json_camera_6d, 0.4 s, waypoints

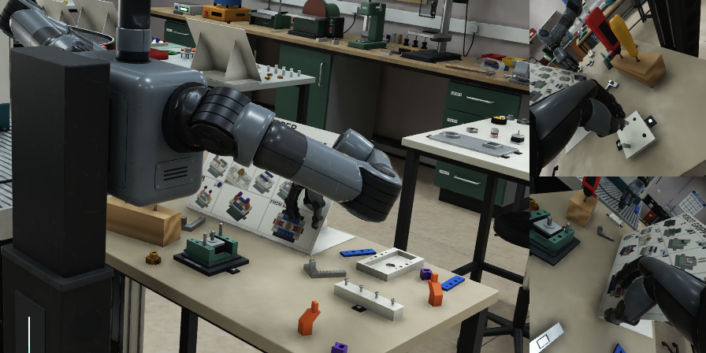R 93 98 1900, -8 95 29, -66 -27 70, 53, tips 17 12 124, 27 81 125, 6 81 125, -13 40 67. L -339 -13 2129, -8 95 30, -67 -27 69, 0, tips 17 -39 123, 24 -53 124, 6 -55 124, -13 -41 58. Base. Camera 734, 8 -95 -29
{"right": {"position": [0.093, 0.098, 1.900], "rotation": [-0.744, 0.136, -0.654, -0.664, -0.267, 0.699], "gripper": 0.053, "thumb": [0.017, 0.012, 0.124], "index": [0.027, 0.081, 0.125], "middle": [0.006, 0.081, 0.125], "ring": [-0.013, 0.040, 0.067]}, "left": {"position": [-0.339, -0.013, 2.129], "rotation": [-0.740, 0.143, -0.658, -0.668, -0.271, 0.693], "gripper": 0.000, "thumb": [0.017, -0.039, 0.123], "index": [0.024, -0.053, 0.124], "middle": [0.006, -0.055, 0.124], "ring": [-0.013, -0.041, 0.058]}, "base": [0.000, 0.000, 0.000]}

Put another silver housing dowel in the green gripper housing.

{"right": {"position": [0.094, 0.098, 1.900], "rotation": [-0.744, 0.136, -0.654, -0.664, -0.268, 0.699], "gripper": 0.053, "thumb": [0.017, 0.012, 0.124], "index": [0.027, 0.080, 0.125], "middle": [0.006, 0.080, 0.125], "ring": [-0.013, 0.041, 0.066]}, "left": {"position": [-0.202, -0.012, 2.038], "rotation": [-0.930, 0.038, -0.365, -0.358, -0.302, 0.883], "gripper": 0.000, "thumb": [0.017, -0.044, 0.122], "index": [0.024, -0.051, 0.123], "middle": [0.006, -0.053, 0.123], "ring": [-0.013, -0.041, 0.059]}, "base": [0.000, 0.000, 0.000]}
